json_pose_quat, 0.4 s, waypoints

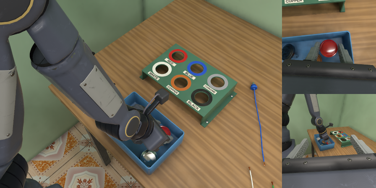R 369 -82 293, 6 99 -9, 98 -4 21, 110. L 418 271 45, 51 11 -85, 21 -98 0, 47. Camera 280 11 656, 17 54 -82, 93 -36 -4
{"right": {"position": [0.369, -0.082, 0.293], "rotation": [0.408, -0.481, -0.560, -0.538], "gripper": 0.110}, "left": {"position": [0.418, 0.271, 0.045], "rotation": [0.029, -0.958, -0.101, -0.268], "gripper": 0.047}}

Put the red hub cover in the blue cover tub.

{"left": {"position": [0.418, 0.272, 0.042], "rotation": [0.030, -0.958, -0.102, -0.268], "gripper": 0.062}}
